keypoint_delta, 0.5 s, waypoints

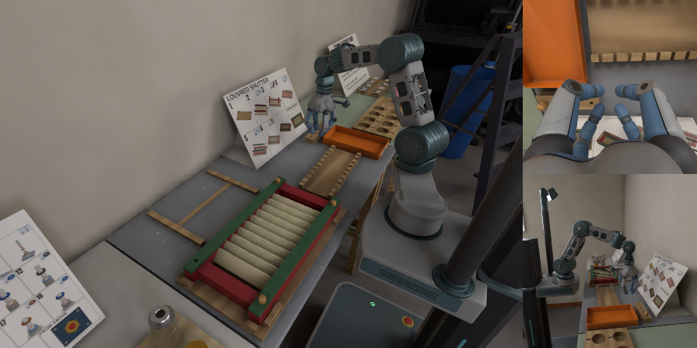R 239 600 1134, 0 100 -1, -98 0 -20, 32, tips 0 -25 157, 25 0 157, 0 25 157, -26 0 158. Base. Camera 696, 0 59 81, 100 -1 0

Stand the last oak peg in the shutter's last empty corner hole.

R549512660494499501503499503t500501500i500500500m500499500r500500500 B500500500
